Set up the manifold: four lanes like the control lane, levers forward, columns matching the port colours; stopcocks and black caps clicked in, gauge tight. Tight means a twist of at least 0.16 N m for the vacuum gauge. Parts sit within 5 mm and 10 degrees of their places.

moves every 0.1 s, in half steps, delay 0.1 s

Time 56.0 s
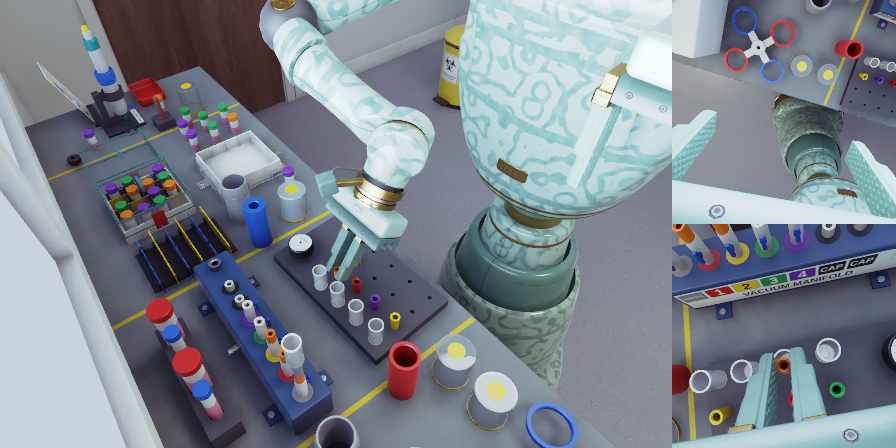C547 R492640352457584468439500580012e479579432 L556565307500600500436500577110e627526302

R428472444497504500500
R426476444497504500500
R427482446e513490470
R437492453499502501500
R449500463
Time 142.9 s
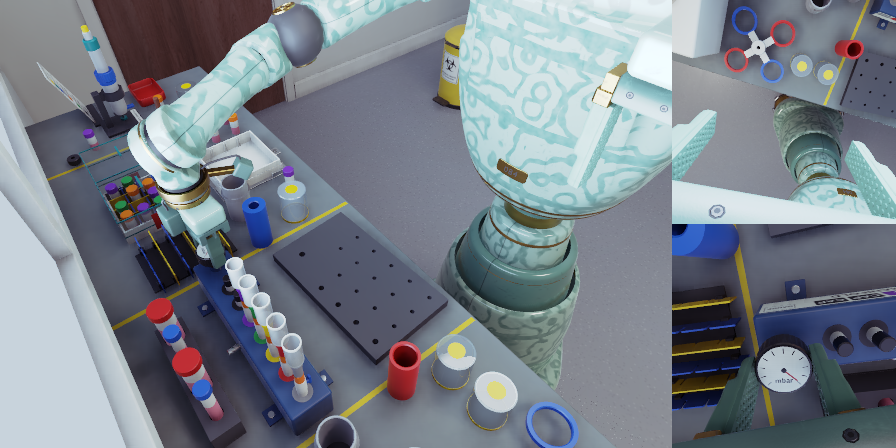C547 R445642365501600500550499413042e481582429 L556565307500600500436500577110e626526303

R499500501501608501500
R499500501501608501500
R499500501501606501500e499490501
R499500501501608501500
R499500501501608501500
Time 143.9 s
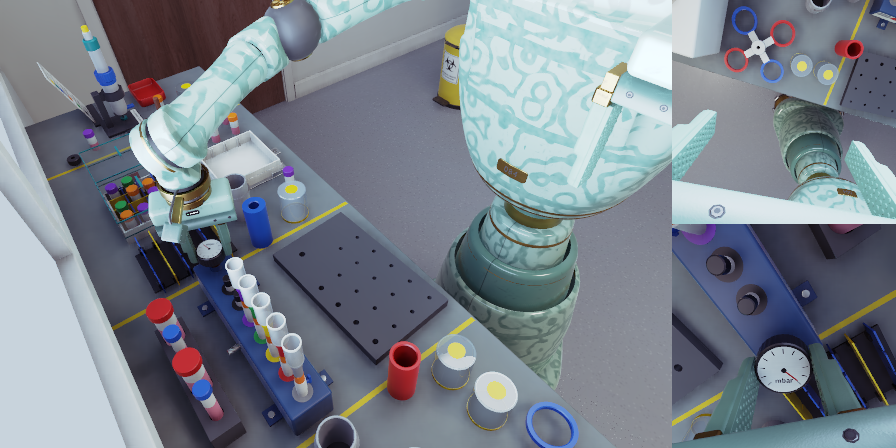C547 R445642366501600500401501483042e480580430 L556565307500600500436500577110e626526303

R499500501500608500500
R499502501500606500500
R499502501500606500500
R499502501500606500500
R499502501501608499500e500488497
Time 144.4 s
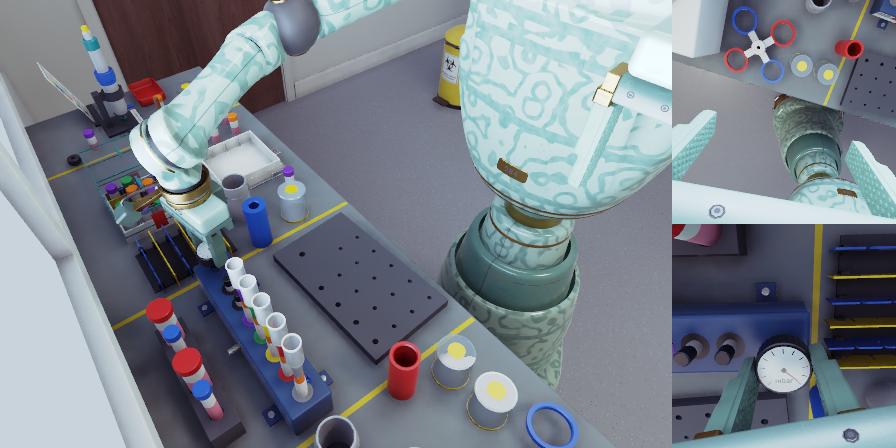C547 R445642366501600500434501575042e479578429 L556565307500600500436500577110e627526302

R499502501500606500500
R499502501500608500500
R499502501500608500500
R500502503501606501500
R500502503501606501500
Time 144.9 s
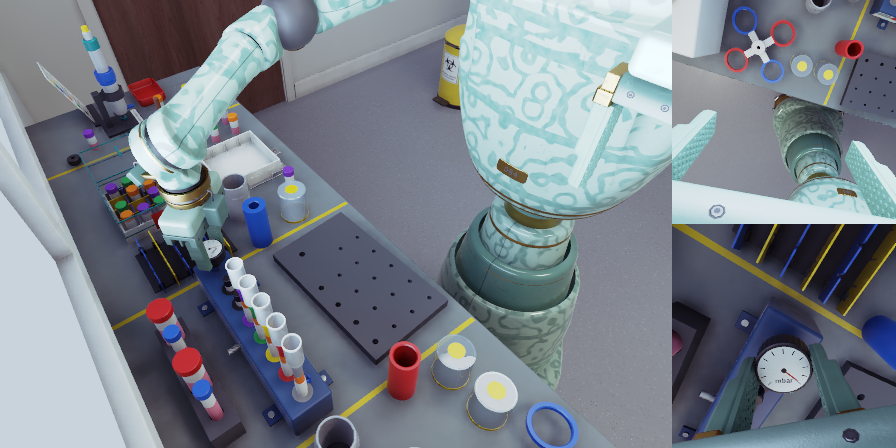C547 R445642365501600500538500592042e479575429 L556565307500600500436500577110e626526303

R500502503500606500500
R500502503501608499500e501488496
R500502503503600500500
R500502503503562500500
hold
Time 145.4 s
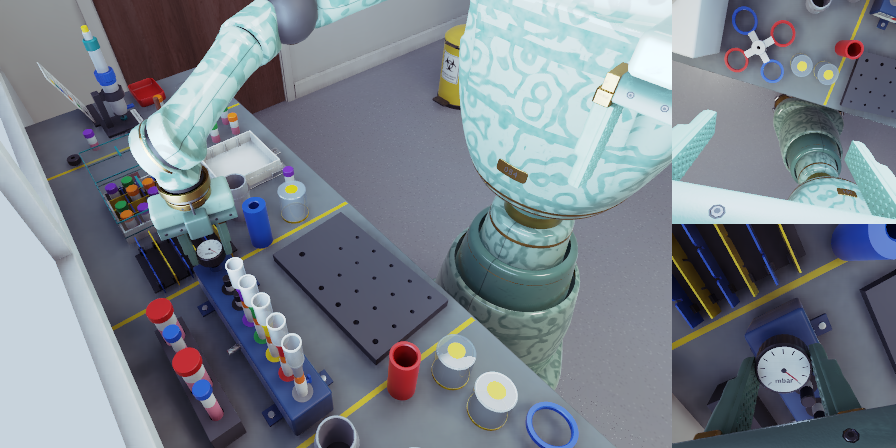C547 R445642365501600500595499530042e479573428 L556565307500600500436500577110e626526303

hold
hold
R501502504500490500511
R501502504500476500500
R501500501501442499500
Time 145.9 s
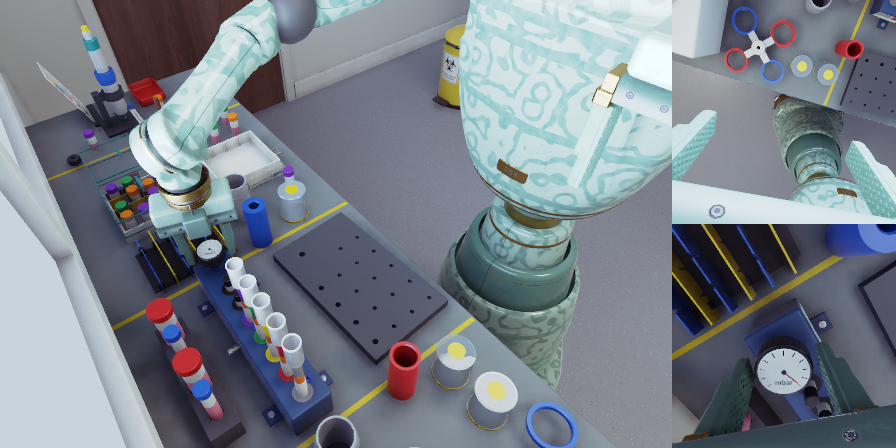C547 R445642366501600499593500537053e479573429 L556565307500600500436500577110e626526303

R500498500500410500500
R500498500500398500500
R500498500500396500500
R501500501500394500500e501504499
R501500501500394500500
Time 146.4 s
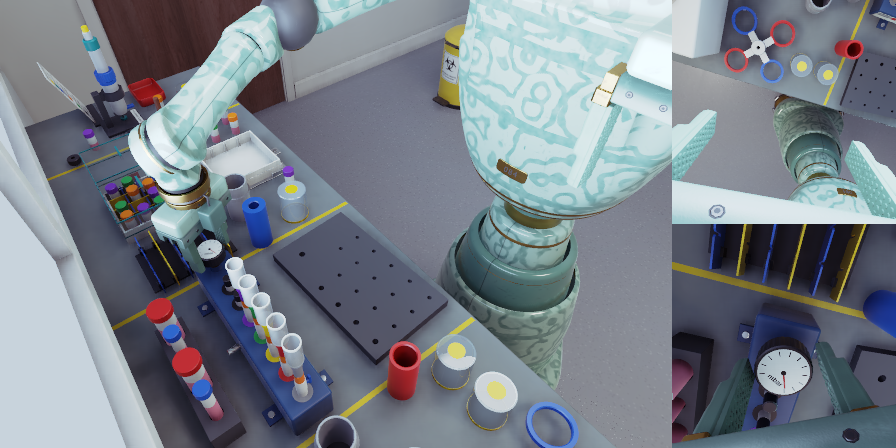C547 R445642366501600500536500593053e479576429 L556565307500600500436500577110e626526303

R500498500500394500500
R500498500499394499500
R500498500500396500500
R501500501500396500500
R501498501500394500500
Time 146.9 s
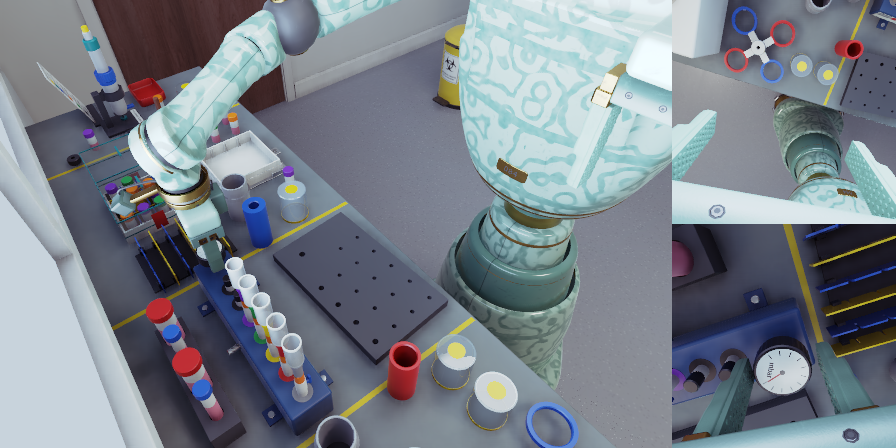C547 R445642366501600500441500581053e479578429 L556565307500600500436500577110e626526302

R500498500500396500500e500502500
R500500500500394500500
R500498500500394500500
R501498501500396500500
R501498499500396500500
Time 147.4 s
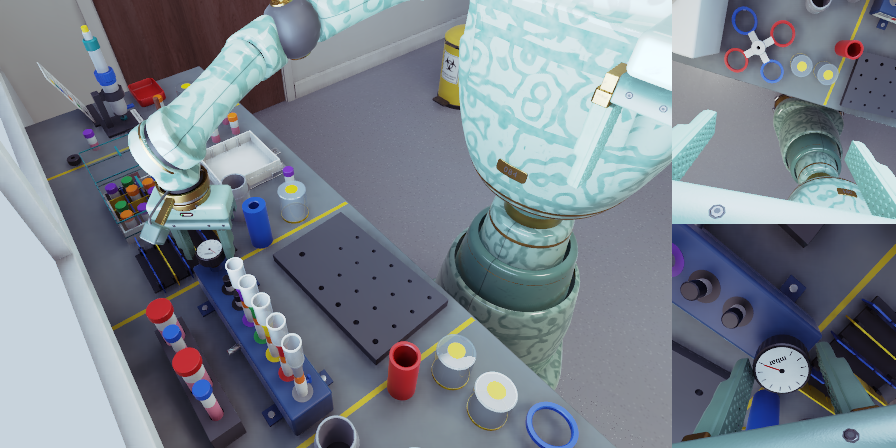C547 R445642366501600500401501484053e480580429 L556565307500600500436500577110e626526303

R500500500500396500500
R500500500500394500500e501500501
R501498501500394500500
R500498500500394500500
R500500500500396500500
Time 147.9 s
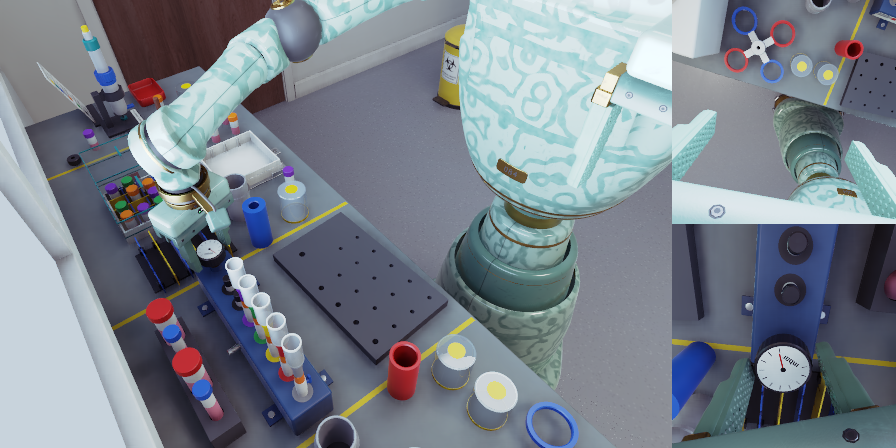C547 R445642366501600500451501413053e480581429 L556565307500600500436500577110e626526303

R500498500500396500500
R501498501500396500500
R501500501499394499500
R499500501499394499500
R500498500500394500500e501498501
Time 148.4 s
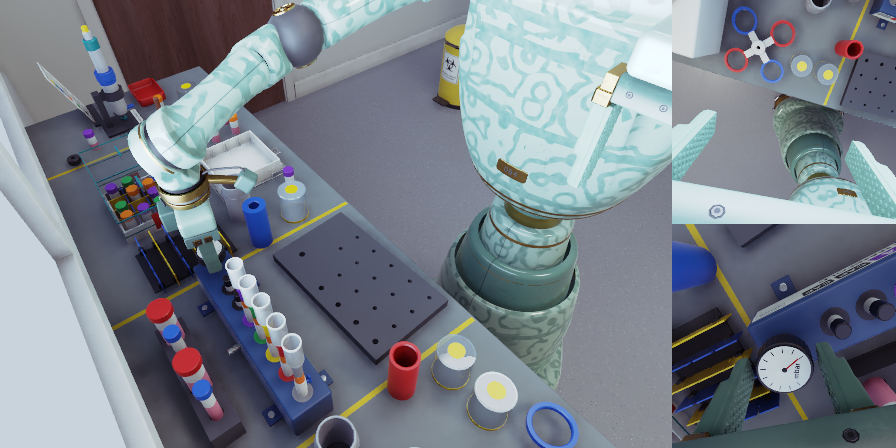C547 R445642366501600500547499412053e481583429 L556565307500600500436500577110e626526303

R500498500499396501500
R500498500499404501500
R501500501500440500500
R501498501500478500500
hold
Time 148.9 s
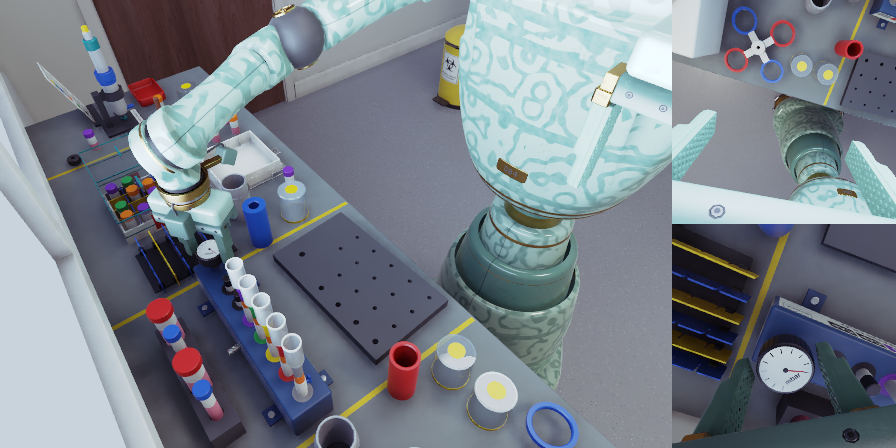C547 R445642366501600500595499469053e481584429 L556565307500600500436500577110e627526303

hold
R500500500500510500484
R500500500500524500500
R499500501500558500500
R499500501500590500500
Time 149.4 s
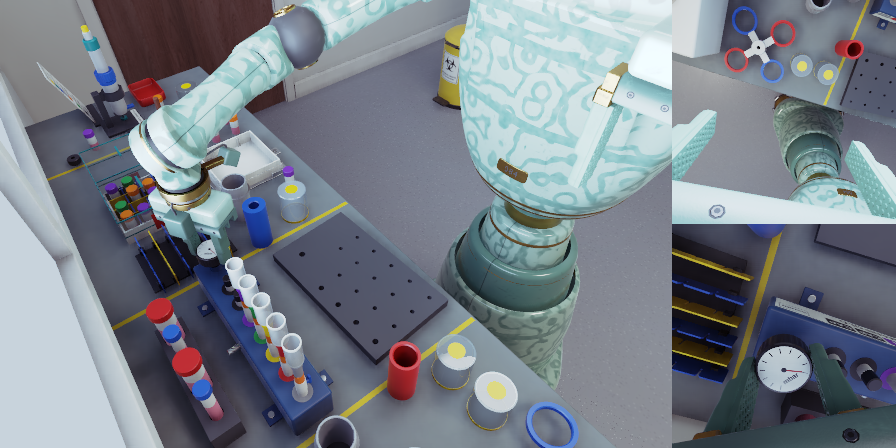C547 R445642365501600500587499450043e481583429 L556565307500600500436500577110e627526303

R499500501501602501492
R499500501500606500500e497490500
R499500501500606500500
R500500503500606500500
R499500501500606500500
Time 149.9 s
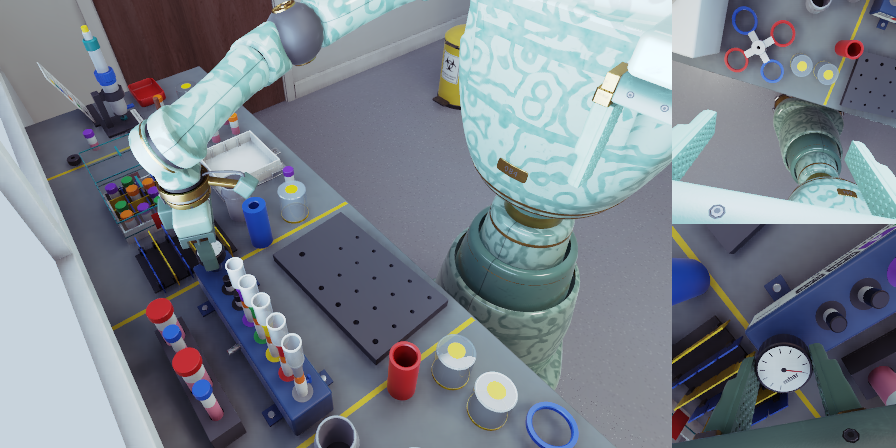C547 R445642366501600500516499401043e481582429 L556565307500600500436500577110e627525303

R500500500500606500500
R500500500500606500500
R500500500500606500500
R500500500500604500500e497488500
R500500500500604500500
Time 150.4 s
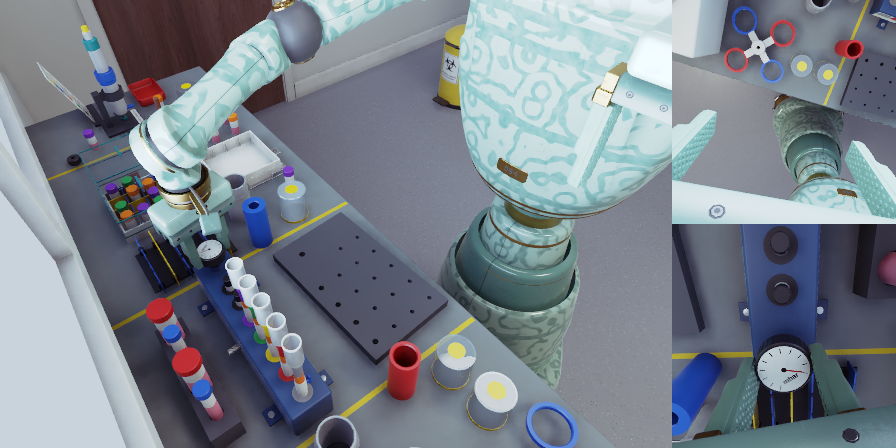C547 R445642366501600500419500441043e480580429 L556565307500600500436500577110e626526302

R500500500500606500500
R500500500500606500500
R500500500500606500500
R500502500500604500500
R499502501500604500500
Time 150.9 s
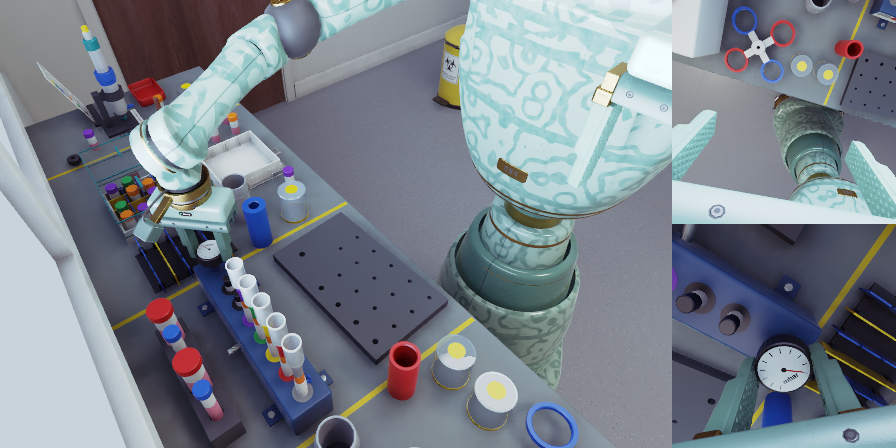C547 R445642366501600500407501536043e480579429 L556565307500600500436500577110e627526303

R499502501500606500500e499488499
R499502501500606500500
R499502501500606500500
R499502501500606500500
R499502501500606500500
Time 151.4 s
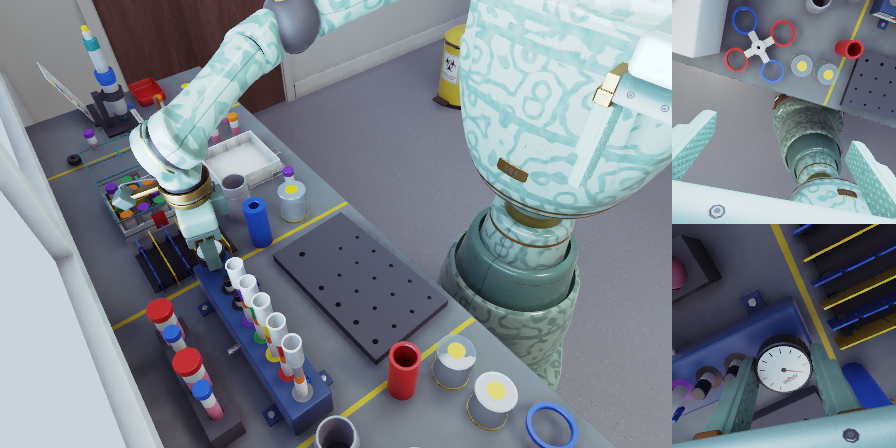C547 R445642365501600500480500598043e479577429 L556565307500600500436500577110e627525302

R499502501500606500500
R500502503500604500500e496488499
R500502503500606500500
R500502503501606499500
R500502503501606499500
